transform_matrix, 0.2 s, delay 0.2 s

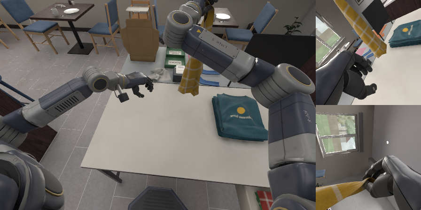R 689 -124 1430, 59 -75 -31, 70 28 65, 0, tips 16 46 122, 22 57 125, 4 54 124, -13 51 121, -28 53 109. L 526 100 1138, 21 -23 -95, -65 69 -31, 30, tips 15 -24 124, 22 -69 125, 4 -69 125, -12 -70 121, -28 -72 110. Base. Head 5 52. Camera 110 8 1585, 61 5 -79, 9 -100 0
right matrix: 0.401 0.702 0.588 0.689 0.605 0.279 -0.746 -0.124 -0.688 0.655 -0.313 1.430; gripper: 0.000; thumb: 0.016 0.046 0.122; index: 0.022 0.057 0.125; middle: 0.004 0.054 0.124; ring: -0.013 0.051 0.121; little: -0.028 0.053 0.109
left matrix: -0.728 -0.651 0.212 0.526 -0.685 0.692 -0.229 0.100 0.002 -0.312 -0.950 1.138; gripper: 0.030; thumb: 0.015 -0.024 0.124; index: 0.022 -0.069 0.125; middle: 0.004 -0.069 0.125; ring: -0.012 -0.070 0.121; little: -0.028 -0.072 0.110
base: 0.000 0.000 0.000
head: 0.087 0.907

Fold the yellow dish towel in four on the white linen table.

right matrix: 0.337 0.708 0.621 0.686 0.486 0.435 -0.758 -0.116 -0.807 0.557 -0.197 1.430; thumb: 0.018 0.058 0.116; index: 0.020 0.046 0.121; middle: 0.004 0.050 0.122; little: -0.027 0.054 0.109
left matrix: -0.728 -0.652 0.212 0.526 -0.685 0.692 -0.228 0.100 0.002 -0.311 -0.950 1.137; little: -0.028 -0.073 0.109
